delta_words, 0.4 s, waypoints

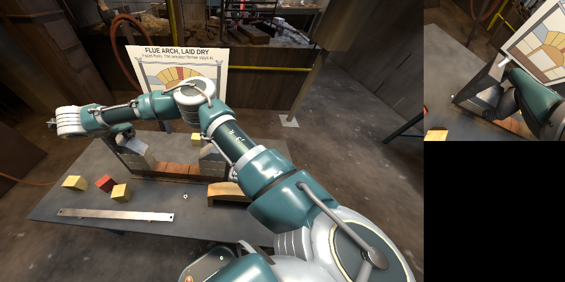R -353 440 380, 1 100 -1, 10 1 100, 73, tips 15 2 124, 24 91 126, 7 90 126, -10 42 59, -22 41 54. Base. Camera 683, 0 75 66, 100 0 0

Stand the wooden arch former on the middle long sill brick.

R right 31 up 62 near 3 ccw 16 tipright 2 open 1t500499500i499501500m499501500r500499506l500499505 B500500500
